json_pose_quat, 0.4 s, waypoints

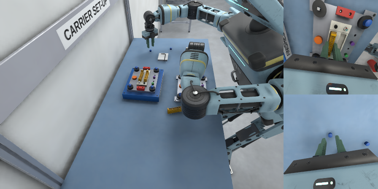R 534 -520 51, 0 -1 -100, -87 -49 0, 30. L 331 -67 50, 1 0 -100, -98 20 -1, 15. Base. Camera 553 613 670, 6 -70 -71, -100 0 -9
{"right": {"position": [0.534, -0.520, 0.051], "rotation": [0.001, 0.863, -0.506, 0.003], "gripper": 0.030}, "left": {"position": [0.331, -0.067, 0.050], "rotation": [0.002, -0.631, 0.776, -0.004], "gripper": 0.015}, "base": [0.000, 0.000, 0.000]}

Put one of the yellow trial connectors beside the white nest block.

{"right": {"position": [0.535, -0.519, 0.051]}, "left": {"position": [0.334, -0.062, 0.046], "rotation": [0.001, -0.632, 0.775, -0.002], "gripper": 0.000}}
